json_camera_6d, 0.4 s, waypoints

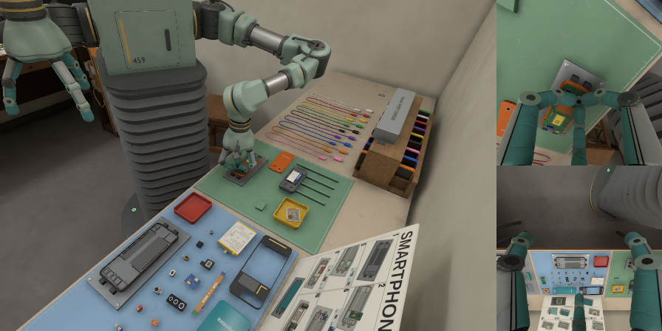R -368 -128 529, -6 76 65, 89 -25 37, 142, tips 0 -82 147, 71 41 147, -71 41 147. L -34 6 845, -7 76 65, -89 25 -38, 10, tips 0 12 133, 11 -7 133, -11 -7 133. Base. Camera 584, 6 -76 -65
{"right": {"position": [-0.368, -0.128, 0.529], "rotation": [-0.445, -0.606, 0.659, 0.893, -0.249, 0.375], "gripper": 0.142, "thumb": [0.000, -0.082, 0.147], "index": [0.071, 0.041, 0.147], "middle": [-0.071, 0.041, 0.147]}, "left": {"position": [-0.034, 0.006, 0.845], "rotation": [0.446, 0.606, -0.659, -0.893, 0.246, -0.378], "gripper": 0.010, "thumb": [0.000, 0.012, 0.133], "index": [0.011, -0.007, 0.133], "middle": [-0.011, -0.007, 0.133]}, "base": [0.000, 0.000, 0.000]}

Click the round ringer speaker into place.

{"right": {"position": [-0.369, -0.128, 0.529], "rotation": [-0.445, -0.605, 0.660, 0.893, -0.249, 0.375], "gripper": 0.142, "thumb": [0.000, -0.082, 0.147], "index": [0.071, 0.041, 0.147], "middle": [-0.071, 0.041, 0.147]}, "left": {"position": [-0.034, 0.009, 0.847], "rotation": [0.439, 0.607, -0.662, -0.896, 0.246, -0.369], "gripper": 0.000, "thumb": [0.000, 0.011, 0.131], "index": [0.009, -0.006, 0.131], "middle": [-0.009, -0.005, 0.131]}, "base": [0.000, 0.000, 0.000]}
